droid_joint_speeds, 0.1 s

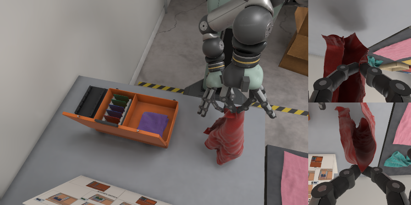R joints 131 -4 -120 56 -72 42 55, 664 15 377, 25 10 -96, -13 99 7, 0, tips 0 -6 146, 23 77 145, 0 8 148, -23 89 140. L joints 127 -17 -122 102 -79 0 142, 546 0 189, 62 36 -70, -50 87 0, 0, tips 0 9 145, 23 -89 140, 0 -7 147, -23 -88 140. Torso joints 670. Base. Camera 1020 -73 896, -51 -23 -83, -29 95 -9

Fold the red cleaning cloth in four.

[-0.01, -0.01, 0.00, -0.01, -0.01, -0.01, 0.03, 1.00, 0.000, 0.000, 0.000, 0.000, 0.000, 0.000, 0.000, 0.000, 0.000, 0.000, 0.000, 0.000, 0.08, -0.02, -0.06, 0.07, 0.11, 0.02, 0.03, 1.00, 0.000, 0.000, 0.000, 0.000, 0.000, 0.000, 0.000, 0.000, 0.000, 0.000, 0.032, 0.019, 0.004, 0.000, 0.000, 0.00]
